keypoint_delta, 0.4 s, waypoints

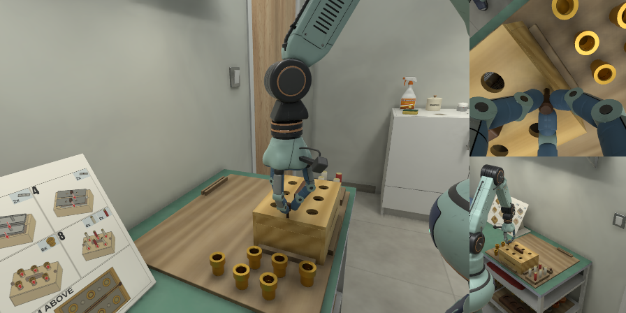R 98 264 488, 2 100 1, -100 2 6, 8, tips 0 -13 146, 9 5 146, -10 6 146. Base. Camera 399, -2 30 95, 100 5 0

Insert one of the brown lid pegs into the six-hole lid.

R500508500492501500508501499t500510495i487493493m511492493 B500500500
